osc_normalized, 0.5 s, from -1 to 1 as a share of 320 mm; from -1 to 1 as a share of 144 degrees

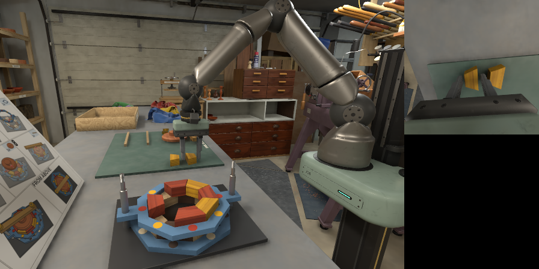R 516 -144 33, 0 0 -100, 100 1 0, 42. Base. Camera 646 517 293, -24 -93 -27, -97 24 1

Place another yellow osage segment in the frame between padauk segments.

[-0.001, 0.004, 0.028, 0.000, 0.000, -0.003, 0.67, 0.000, 0.000, 0.000]
